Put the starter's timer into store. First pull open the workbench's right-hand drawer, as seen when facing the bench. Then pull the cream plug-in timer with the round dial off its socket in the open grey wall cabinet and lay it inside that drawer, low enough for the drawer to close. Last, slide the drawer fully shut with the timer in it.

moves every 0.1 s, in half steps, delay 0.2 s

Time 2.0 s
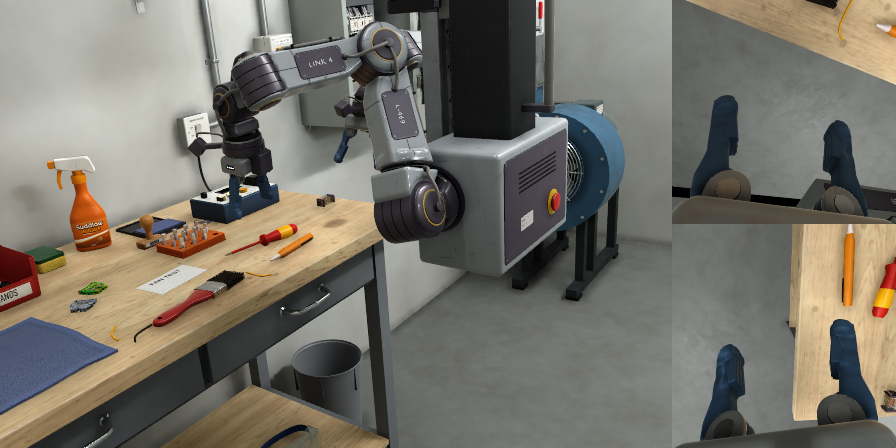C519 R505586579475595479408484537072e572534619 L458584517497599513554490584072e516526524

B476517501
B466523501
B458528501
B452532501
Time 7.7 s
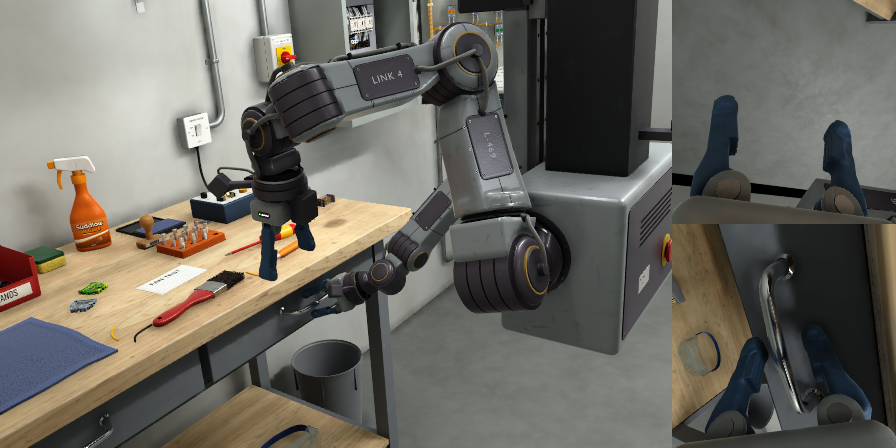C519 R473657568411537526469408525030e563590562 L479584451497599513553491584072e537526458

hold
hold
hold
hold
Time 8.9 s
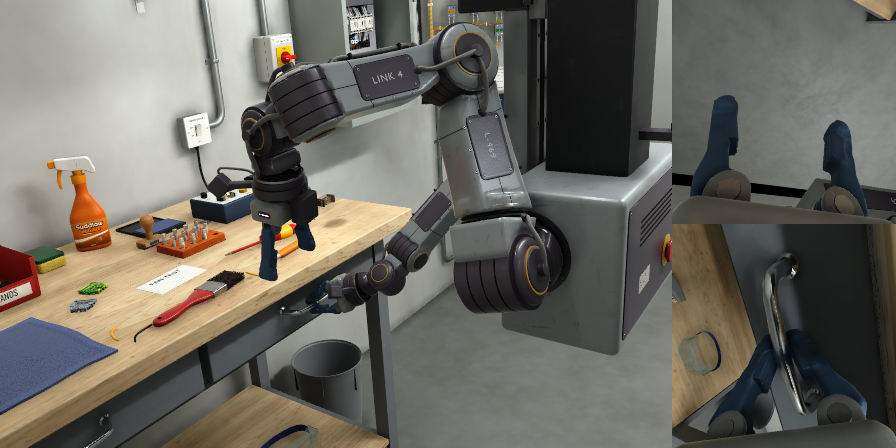C519 R473657568411538526468408524004e563590562 L479584451497599513553490584072e537526458

R573498444493502491500
R581500439488502483500
R579502440483506472500
R581502439482506466500
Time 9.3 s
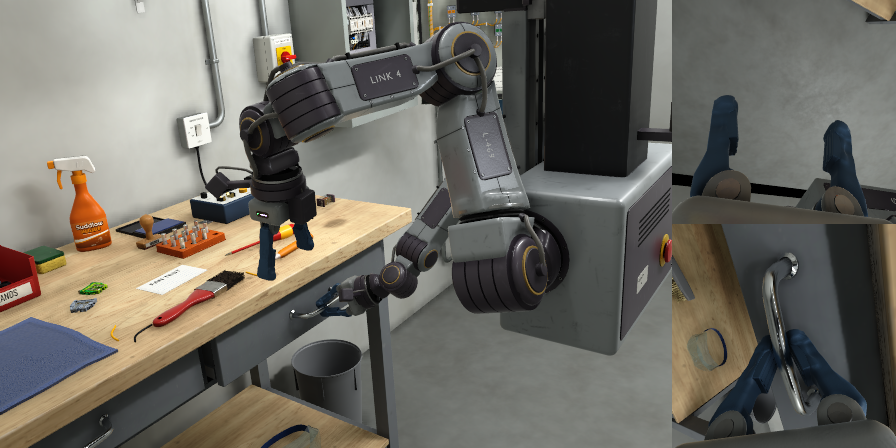C519 R481657562412539526467409525004e564586565 L479584451497599513553490584072e537526458

R588502433480508462500
R592502430478508459500
R592502430478508459500
R590500432478508459500
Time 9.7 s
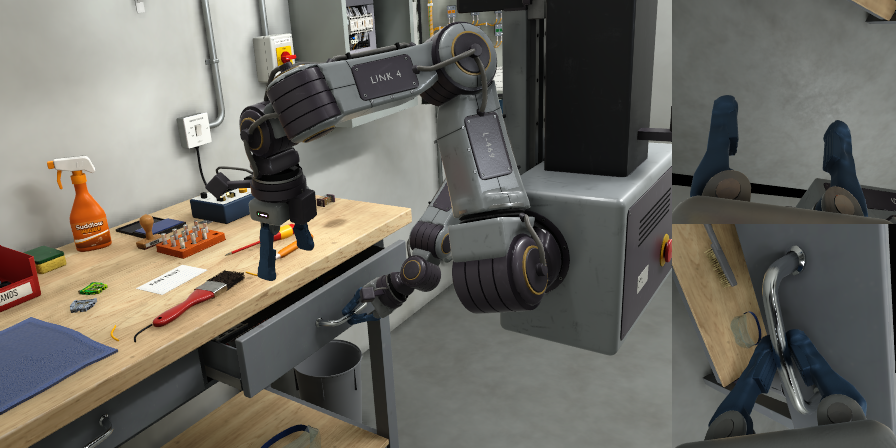C519 R495658551422557524452420536004e569581569 L479584451497599513553490584072e537526458

R586500435480508462500
R581498439482506464500
R566498451485506470500
R546496465491504477500
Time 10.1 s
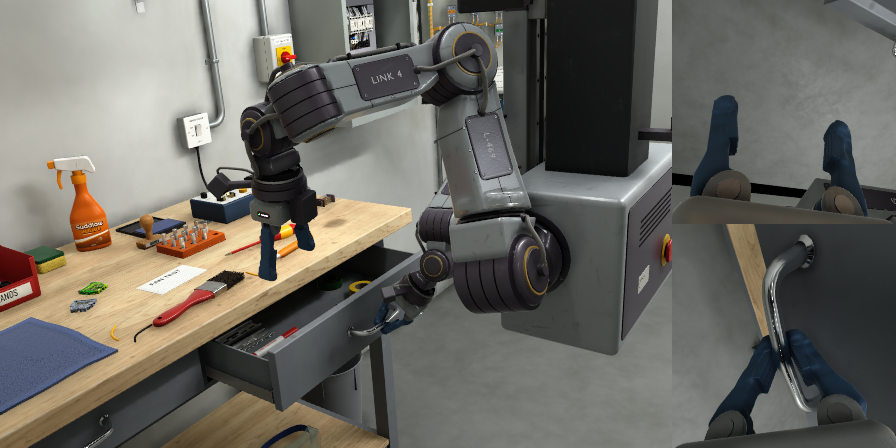C519 R511659539439577518438439548003e569580569 L479584451497599513553490584072e537526458

R526494481
hold
R507492495498498496500
R504492496
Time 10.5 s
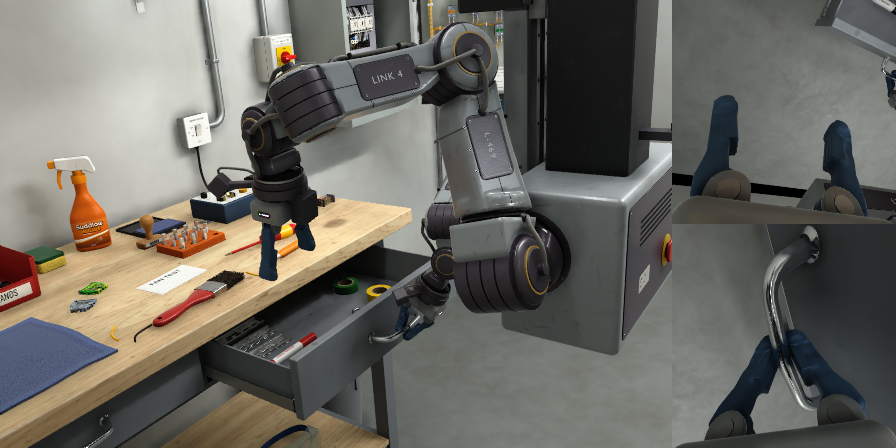C519 R520660533451586515432451554002e567579567 L479584451497599513553490584072e537526458

hold
hold
R504492496500500498518
hold
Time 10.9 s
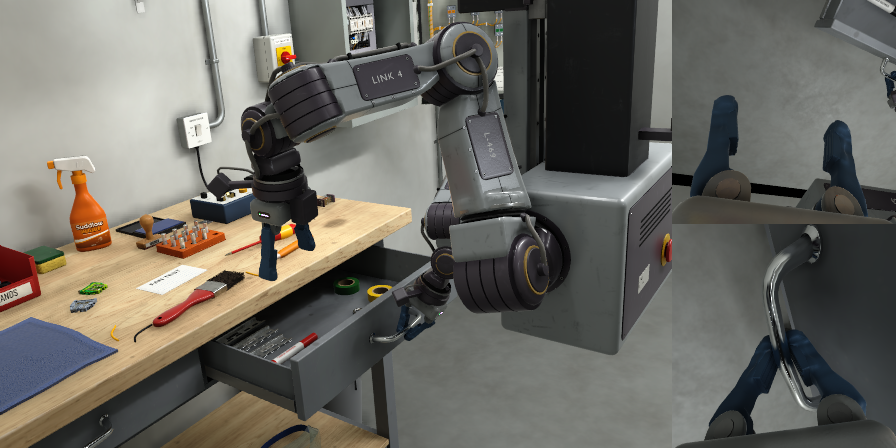C519 R521660532451586514431452554002e567578567 L479584451497599513553490584072e537526458

hold
R502500500
hold
hold
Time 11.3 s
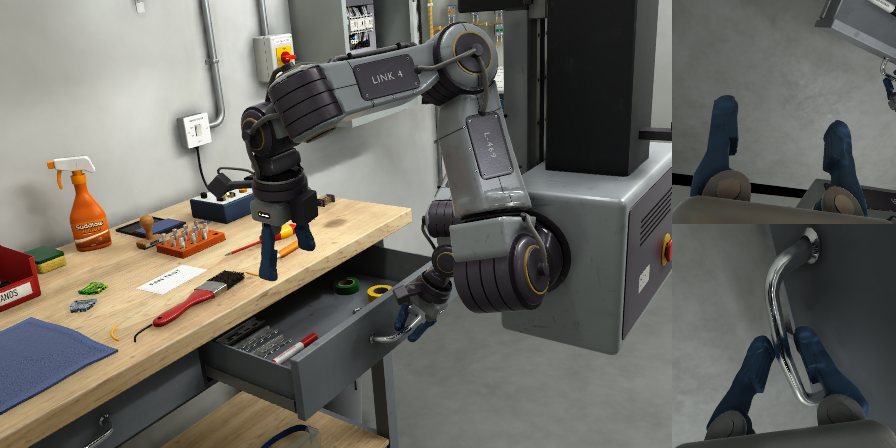C519 R521659532452586514431452554022e567578566 L479584451497599513553490584072e537526458

R502498500
R506490499
R510478497
R519458494
R523438496500500500508
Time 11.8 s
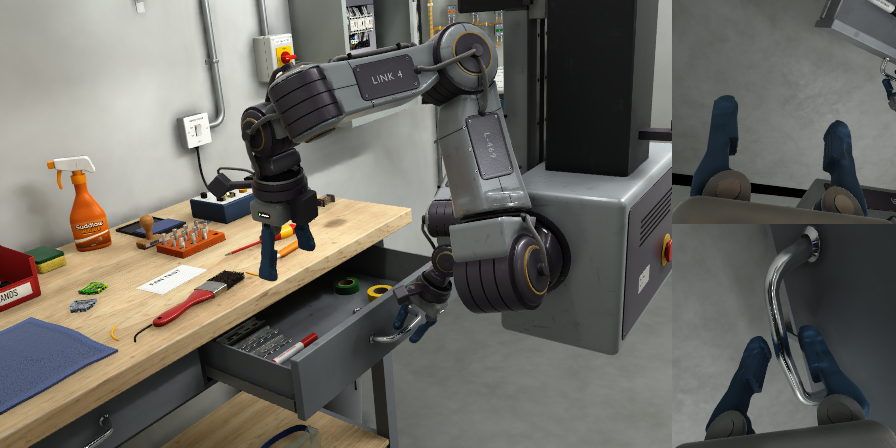C519 R521658532452587514431453554024e567577567 L479584451497599513553490584072e537526458

R512416503500498502500
R494402513500498502516
R477394524
R467390528498500502513
